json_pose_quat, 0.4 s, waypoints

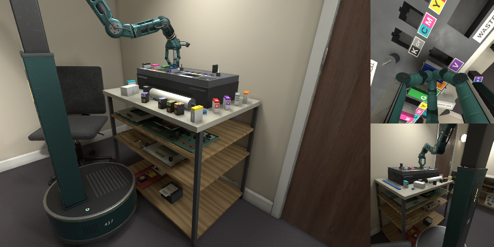R 559 -116 973, 2 -1 -100, -99 -12 -2, 0, tips 0 -7 149, 7 4 149, -7 4 149. Base. Camera -183 -1149 1107, 59 71 -38, 78 -63 2
{"arm": {"position": [0.559, -0.116, 0.973], "rotation": [0.005, -0.747, 0.665, -0.010], "gripper": 0.000, "thumb": [0.000, -0.007, 0.149], "index": [0.007, 0.004, 0.149], "middle": [-0.007, 0.004, 0.149]}, "base": [0.000, 0.000, 0.000]}

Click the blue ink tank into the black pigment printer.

{"arm": {"position": [0.549, -0.107, 0.991], "rotation": [-0.008, -0.784, 0.621, -0.008], "gripper": 0.034, "thumb": [0.000, -0.028, 0.153], "index": [0.024, 0.014, 0.153], "middle": [-0.024, 0.014, 0.152]}}
